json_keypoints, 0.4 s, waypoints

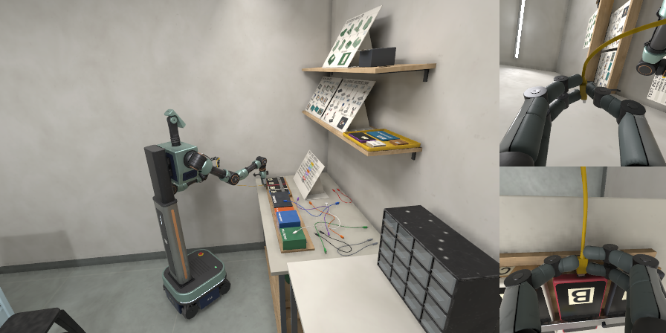R 664 -235 856, 12 4 -99, 57 81 10, 5, tips 0 -13 129, 12 9 130, -12 11 131. L 421 67 1095, 34 -65 68, 40 -56 -73, 3, tips 0 12 145, 12 -8 146, -12 -8 146. Base. Camera -717 -1699 1800, 60 72 -35, 74 -66 -8
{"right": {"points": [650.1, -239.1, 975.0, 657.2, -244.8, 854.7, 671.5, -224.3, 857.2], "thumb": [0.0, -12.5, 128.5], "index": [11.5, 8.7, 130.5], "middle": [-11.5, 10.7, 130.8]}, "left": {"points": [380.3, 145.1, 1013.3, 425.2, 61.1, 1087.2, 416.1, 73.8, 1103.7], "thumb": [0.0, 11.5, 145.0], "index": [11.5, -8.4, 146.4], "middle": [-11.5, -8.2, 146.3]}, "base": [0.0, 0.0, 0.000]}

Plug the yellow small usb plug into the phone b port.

{"right": {"points": [660.4, -242.2, 976.4, 665.5, -250.6, 856.4, 677.0, -234.2, 857.4], "thumb": [0.0, -2.0, 122.4], "index": [11.5, -0.3, 125.4], "middle": [-11.5, 1.5, 125.3]}, "left": {"points": [380.4, 145.1, 1013.5, 424.8, 61.8, 1088.2, 416.8, 73.0, 1102.7], "thumb": [0.0, -1.6, 138.9], "index": [11.5, 2.6, 141.4], "middle": [-11.5, 2.2, 141.5]}, "base": [0.0, -0.1, 0.000]}
